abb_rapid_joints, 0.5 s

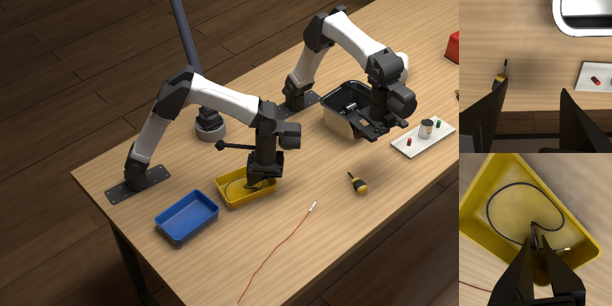R joints 51 30 87 65 93 3, 281 -35 36, 2 -6 -100, -75 66 -5, 19. L joints 2 23 74 82 91 -5, 396 297 132, 2 1 -100, 11 99 2, 75. Camera 1189 -595 1206, -62 34 -70, 54 84 -7
T_ROB_R: MoveAbsJ [51.2,29.9,86.7,65.5,92.9,2.6], vmax, fine, tool0;
T_ROB_R: g_MoveTo 18.9;
T_ROB_L: MoveAbsJ [1.6,23.5,73.6,81.9,90.9,-4.7], vmax, fine, tool0;
T_ROB_L: g_MoveTo 75.0;

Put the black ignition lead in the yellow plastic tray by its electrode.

T_ROB_R: MoveAbsJ [51.6,18.8,83.0,79.3,92.9,2.9], vmax, fine, tool0;
